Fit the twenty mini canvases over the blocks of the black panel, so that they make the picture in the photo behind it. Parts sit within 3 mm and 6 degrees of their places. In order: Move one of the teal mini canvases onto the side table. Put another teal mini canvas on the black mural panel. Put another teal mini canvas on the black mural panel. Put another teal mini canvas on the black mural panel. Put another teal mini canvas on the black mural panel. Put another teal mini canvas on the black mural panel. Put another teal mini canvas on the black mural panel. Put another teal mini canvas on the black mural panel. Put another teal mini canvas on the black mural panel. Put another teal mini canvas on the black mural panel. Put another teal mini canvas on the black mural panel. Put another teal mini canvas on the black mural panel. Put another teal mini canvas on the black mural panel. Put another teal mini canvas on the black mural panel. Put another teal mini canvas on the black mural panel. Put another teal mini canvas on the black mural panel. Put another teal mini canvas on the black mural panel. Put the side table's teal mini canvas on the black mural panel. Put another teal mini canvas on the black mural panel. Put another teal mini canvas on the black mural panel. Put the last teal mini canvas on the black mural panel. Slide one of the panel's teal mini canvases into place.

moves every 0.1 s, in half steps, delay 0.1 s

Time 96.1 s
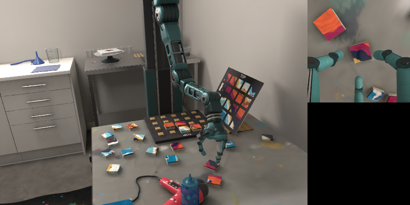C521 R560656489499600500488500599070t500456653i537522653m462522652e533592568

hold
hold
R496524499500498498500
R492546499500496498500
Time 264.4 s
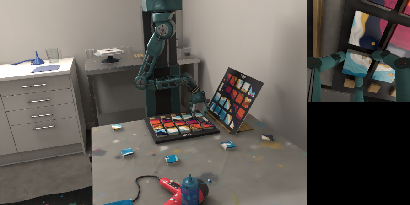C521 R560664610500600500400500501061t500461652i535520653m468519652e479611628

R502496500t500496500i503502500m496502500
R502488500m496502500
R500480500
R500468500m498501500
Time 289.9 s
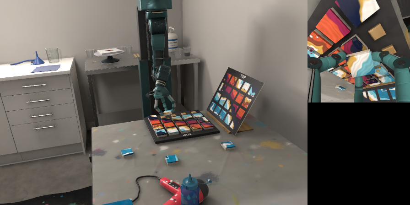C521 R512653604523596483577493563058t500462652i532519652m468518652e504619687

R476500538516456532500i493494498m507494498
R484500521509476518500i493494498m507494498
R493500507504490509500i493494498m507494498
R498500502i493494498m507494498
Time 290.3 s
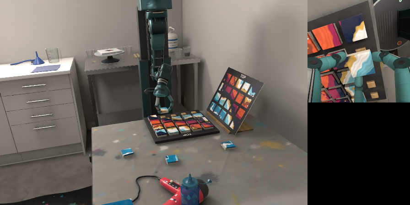C521 R507653614502600499553500585058t500462652i532519652m468518652e502619689

Ri493494498m507494498
Ri493494498m507494498
R502502500i493493498m507494498
R502514500i493493498m507494498
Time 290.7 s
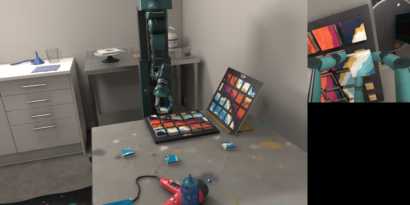C521 R507653614500600500552500585058t500462652i532519652m468518652e502619689

R502530500i493493498m507494498
R500538500i493493498m507494498
R500538500i493493498m507494498
R500532500i493493498m507494498
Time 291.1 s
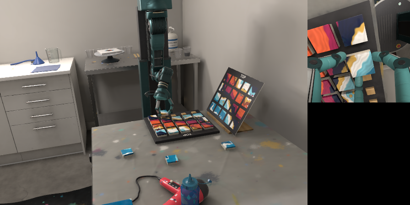C521 R507659614500600500552500585058t500462652i532519652m468518652e501618691

R500524500i493493498m507494498
R500516500i493493498m507494498
R500512500i493493498m507494498
Ri493493498m507494498
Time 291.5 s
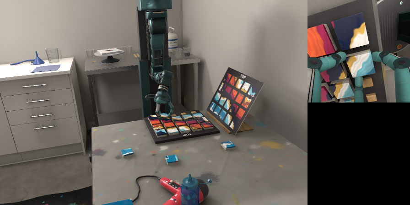C521 R507664614500600500552500585058t500462652i532519652m468518652e501618692

Ri493493498m507494498
R500502500i493493498m507494498
Ri493493498m507494498
Rt500506499i495495499m505495499
R500500500t500502500i498498500m502498500
R500498500t500499500i501500500m499500500
Rt500499500m499501500
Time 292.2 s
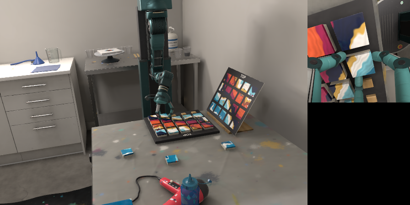C521 R507664614500600500552500585059t500462652i533519653m468519653e501618692

Rt500498500i502501500m498501500
Rt500498500i502501500m498501500
Rt500496500i504502500m496502500
Rm496502500
hold
Rt500499500
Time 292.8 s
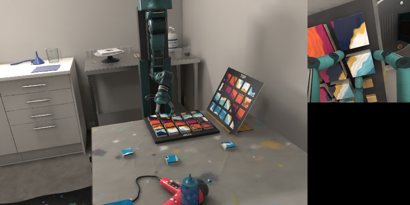C521 R507664614500600500552500585070t500457652i537522652m463521652e501618692

R500490500e500490500
R500476500e500476500
R500458500e500462498
R500448500e500458498
R500446500e500456498
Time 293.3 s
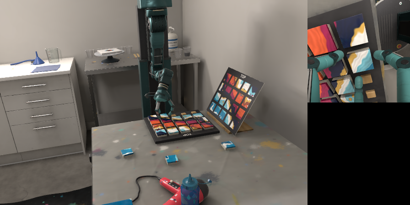C521 R507659614500600500552500585070t500456652i538522652m462522652e501614692

R500454498e500456498
R500458500e500456500
R500458500e500456500
R500464500e500456502
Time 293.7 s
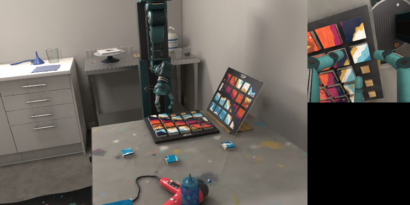C521 R507649614500600500552500585070t500456652i538522652m462522652e501605692

R500478500e500464502
hold
hold
hold
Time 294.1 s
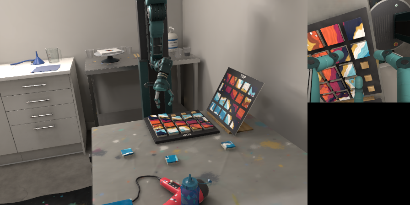C521 R507644614500600500552500585070t500456652i538522652m462522652e501598692

hold
R500500498
R500502490500504500500
R497506475500510500500
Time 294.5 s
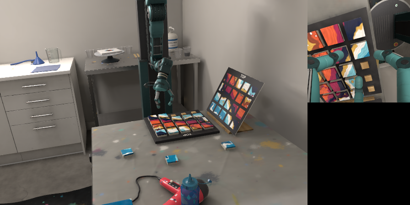C521 R507644614500600500552500585070t500456652i538522652m462522652e501598692

R493516440500524500500
R492526405500538500500
R491534378500546500500
R490536370500550500500
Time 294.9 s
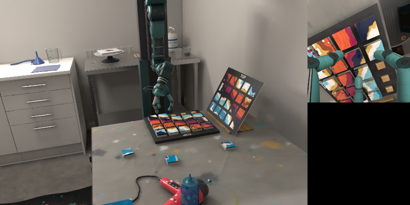C521 R506648600500600500568500573070t500456652i538522652m462522652e504600680

R489534374500550502500
R490530390500544502500
R492520423500530500500
R496510458498516500500
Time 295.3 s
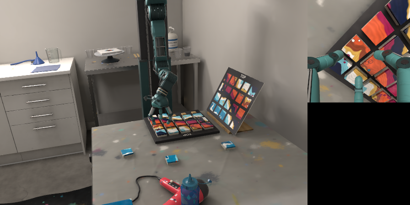C521 R504655575500600501588500547070t500456652i538522652m462522652e509598651

R499504485
R500502498500502502500
hold
R500500500500500500500
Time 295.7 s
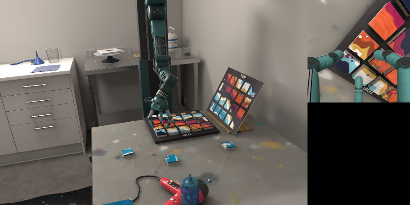C521 R503656572500600500590500543070t500456652i538522652m462522652e510596644

B501500500
B507500500
B517500500
B530500500
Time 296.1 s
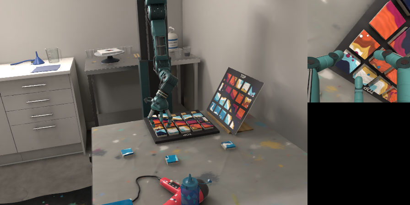C521 R503656570500600500590500543070t500456652i538522652m462522652e510596644

B543500500
B554500500
B561500500
B565500500
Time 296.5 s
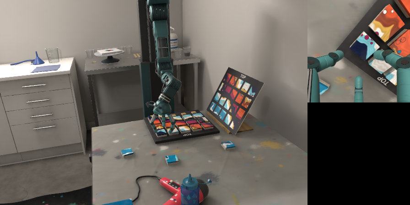C521 R507656552500600500590500543070t500456652i538522652m462522652e513596628

B567500500
B567500499
B564500499
B558500500
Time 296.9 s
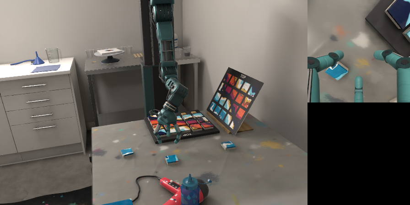C521 R512656525500600500590500543070t500456652i538522652m462522652e518596601

B550500500
B539500500
B527500500
B515500500
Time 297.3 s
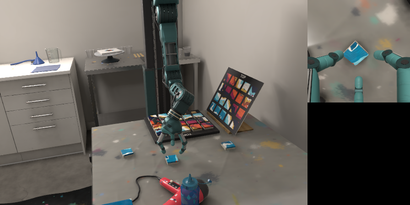C521 R516657505500600501590500543070t500456652i538522652m462522652e522596580

hold
hold
hold
hold
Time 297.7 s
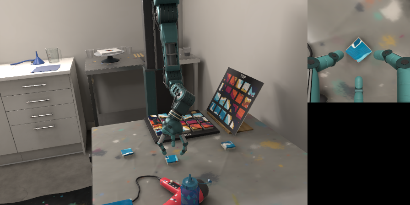C521 R516656504500600500590500543070t500456652i538522652m462522652e523596576

hold
R500504498
R498522500
R498542502
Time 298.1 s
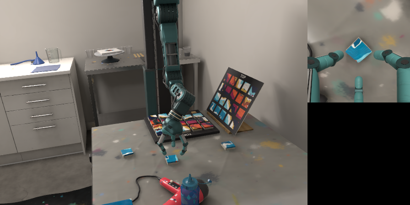C521 R516657503500600500590500543070t500456652i538522652m462522652e523596576

R498552502
R498550500
R498538500
R500526500
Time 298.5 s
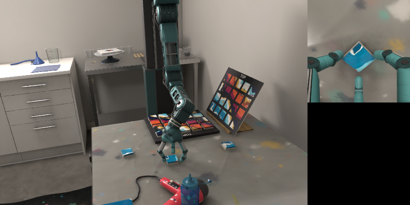C521 R516667503500600500590500543070t500456652i538522652m462522652e523595575

hold
hold
hold
R500500502
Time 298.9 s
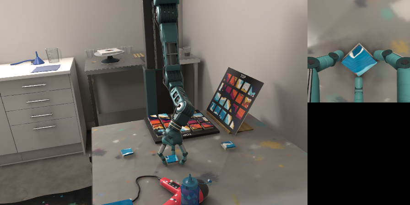C521 R516669503500600500590500543070t500456652i538522652m462522652e523595574

Rt500503500i498499500m502499500
R500500500t500505500i496498500m504498500
R500498500t500505500i496498500m504497500
Rt500505500i496498500m504497500
Rt500501500i499499500m501499500
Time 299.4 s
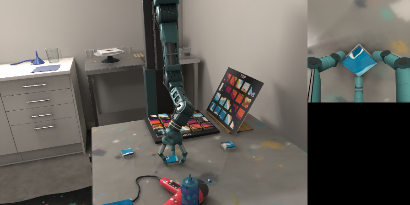C521 R516669504500600500590500543062t500461652i534520652m466520653e523595574

Rt500503499i495497499m505497499
Rt500507498i491495497m509495497
hold
Ri492496498
R500498500
R500490500e500490498
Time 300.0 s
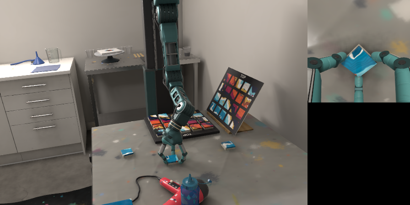C521 R516669504500600500590500543058t500463652i532519652m467519652e523595574

R500474500e500472498
R500458500e500458498
R500450500e500454500
R500454500e500454500
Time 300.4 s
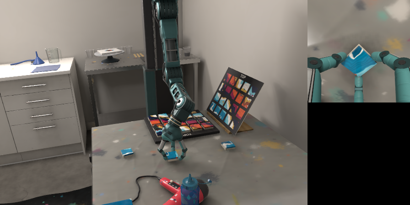C521 R516662503500600500590500543058t500463652i532519652m467519652e523590574

R500464500e500460498
R500480500e500476498
hold
R500500500
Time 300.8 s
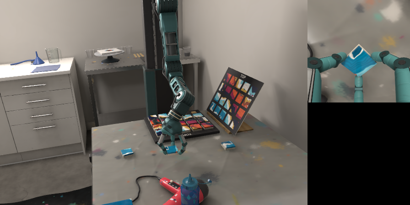C521 R516656504500600500590500543058t500463652i532519652m467519652e523582574

hold
hold
R500496500
R500494500
R502492500
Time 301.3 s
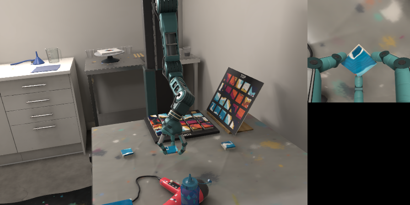C521 R516656503500600500590500543058t500463652i532519652m467519652e523583574

R506490499500502498500
R527490495498506491500
R554492492495512485500
R588496498492518478500
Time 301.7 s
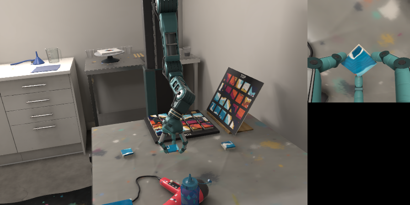C521 R518654503502600500591498541058t500463652i532519652m467519652e523583575

R613498507491524470500
R624500521494528466500
R626498534496532467500
R621500549500534469500
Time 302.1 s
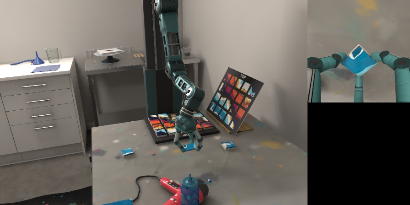C521 R540654504521598492595482527058t500463652i532519652m467519652e527583576

R617500561502536470500
R608500575505536472500
R599500588509538473500
R582500603512538478500
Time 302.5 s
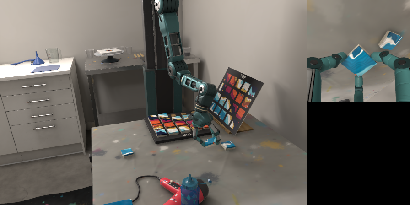C521 R561654514535592486594465506058t500463652i532519652m467519652e530585583

R566500614514540480500
R546500623517540485500
R529500628520538490500
R508500630522536494500
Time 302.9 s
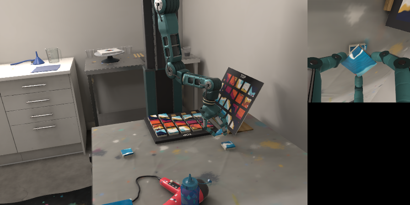C521 R579653538544588481584452473058t500463652i532519652m467519652e526587595

R491500633521536498500
R473498631522534502500
R459498629521532506500
R446500622521528508500
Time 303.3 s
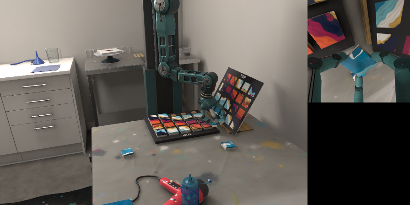C521 R578653565540590482573457446058t500463652i532519652m467519652e516588607

R435500616520526512500
R424500610520524514500
R418498603517522515500
R410498597517522517500
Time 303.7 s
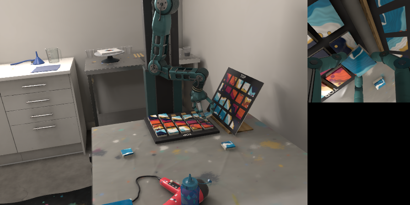C521 R565653589529595487563471428058t500463652i532519652m467519652e501586614

R404500590515520519500
R395500580514518521500
R391500569512516521500
R393500549510514520500
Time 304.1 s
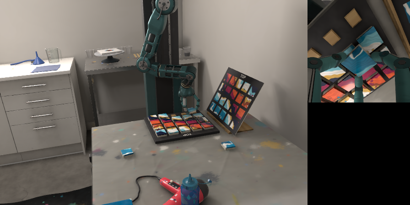C521 R545653608515599494555487417058t500463652i532519652m467519652e484580614

R403500530509510518500
R432500514508508514500
R462500505504504509500
R486500499
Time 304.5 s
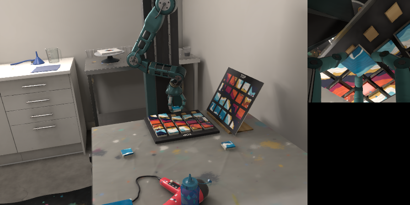C521 R525653616502600499549498413058t500463652i532519652m467519652e472573617

hold
hold
hold
R502514500500502500500
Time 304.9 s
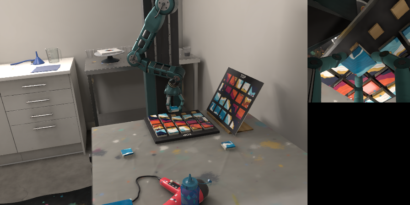C521 R523653616501600500548500412058t500463652i532519652m467519652e473573620

R504530501
R504540501
R502538498
R500532498
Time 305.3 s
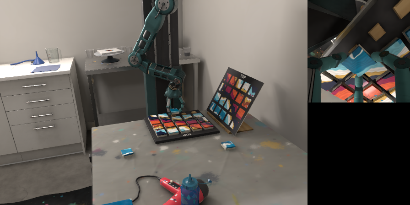C521 R524658616500600500547500412058t500463652i532519652m467519652e474574619

R500524500m507495499
R500518502
R500512500
R500508500t500504499m508494497
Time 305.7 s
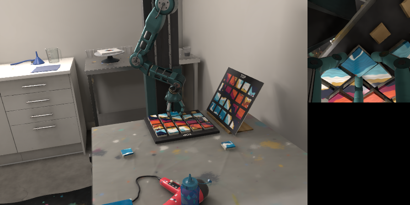C521 R524664616500600500547500412058t500464652i532519652m467519652e476575618

Rm508494498
hold
Ri492496498m507495498
R500500500i492496498m507495498
R500492500i491496498
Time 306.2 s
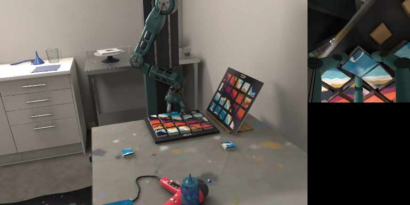C521 R524664616500600500547500412057t500465651i533519652m468519652e477576618

R500480500i491496498
R500464500i491496498
R500456500i491496498m508495498
R500458500i491496498
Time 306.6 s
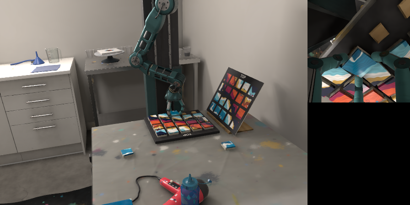C521 R524661616501600500547500412056t500466651i533519652m468519652e475575619

R500466500i491497498
R500480500i491497498m508496498
R500492500i491497498m508496498
Ri490497498m508496498
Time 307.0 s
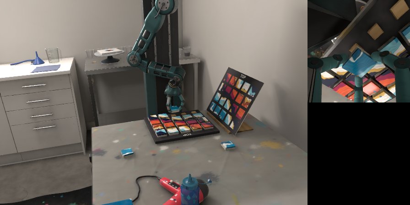C521 R524653616501600500547500412056t500466651i533519652m468519652e473573619

Ri490497498m509496498
Ri490497498m509496498
R508500501500504500500i491498498m509496498
R520498500498508500500t500501500i491498498m509497498
R552496494498522500500i490498498m509497498
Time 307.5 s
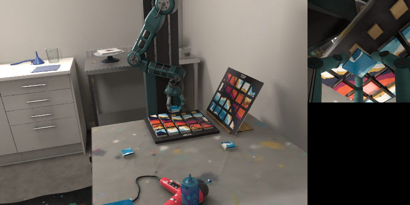C521 R524653616500600500547500411056t500466651i533519652m468519652e473573619

R585494481498536500500i490498498m509497498
R610494458498548500500i490498498m509497498
R618492433498556500500i490498498m509497498
R610490411498558500500i490498498m509497498
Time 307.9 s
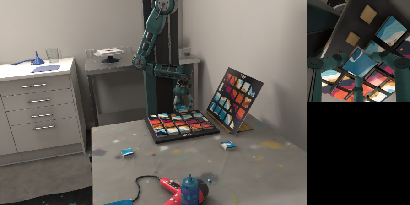C521 R540652612501600498525498403056t500466651i533519652m468519652e483579617

R595490394496560499500i490498498m509497498
R576490380498560500500i490498498m509497498
R559490371498562498500i490498498m509497498
R538490363498564498500i490498498m509497498
